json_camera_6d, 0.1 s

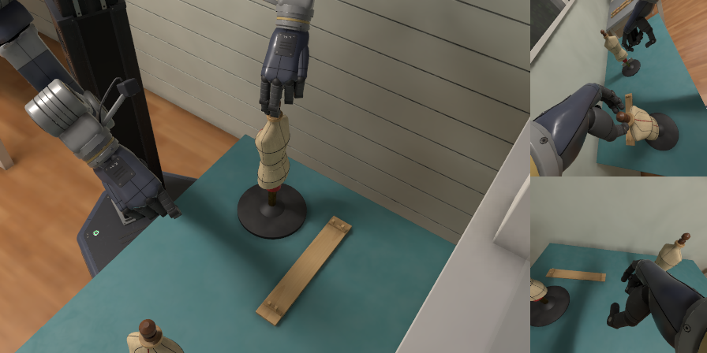R -168 40 902, 34 40 85, 58 63 -52, 30, tips 16 16 107, 16 78 108, 6 44 74, -10 40 66, -22 40 59. L 19 -139 965, 0 64 77, 25 -74 62, 26, tips 15 -26 125, 23 -68 125, 7 -67 125, -10 -40 66, -21 -39 60. Base. Camera 989, 1 -64 -77
{"right": {"position": [-0.168, 0.040, 0.902], "rotation": [0.742, -0.670, 0.020, 0.579, 0.626, -0.522], "gripper": 0.030, "thumb": [0.016, 0.016, 0.107], "index": [0.016, 0.078, 0.108], "middle": [0.006, 0.044, 0.074], "ring": [-0.010, 0.040, 0.066], "little": [-0.022, 0.040, 0.059]}, "left": {"position": [0.019, -0.139, 0.965], "rotation": [-0.969, -0.192, 0.154, 0.246, -0.744, 0.622], "gripper": 0.026, "thumb": [0.015, -0.026, 0.125], "index": [0.023, -0.068, 0.125], "middle": [0.007, -0.067, 0.125], "ring": [-0.010, -0.040, 0.066], "little": [-0.021, -0.039, 0.060]}, "base": [0.000, 0.000, 0.000]}

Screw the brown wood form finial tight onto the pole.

{"right": {"position": [-0.168, 0.040, 0.902], "rotation": [0.742, -0.670, 0.019, 0.579, 0.626, -0.522], "gripper": 0.030, "thumb": [0.015, 0.016, 0.107], "index": [0.016, 0.078, 0.108], "middle": [0.006, 0.044, 0.074], "ring": [-0.010, 0.040, 0.066], "little": [-0.021, 0.039, 0.058]}, "left": {"position": [0.018, -0.139, 0.964], "rotation": [-0.996, 0.059, -0.065, -0.087, -0.764, 0.639], "gripper": 0.026, "thumb": [0.015, -0.026, 0.125], "index": [0.023, -0.068, 0.125], "middle": [0.007, -0.067, 0.125], "ring": [-0.010, -0.040, 0.066], "little": [-0.021, -0.039, 0.060]}, "base": [0.000, 0.000, 0.000]}
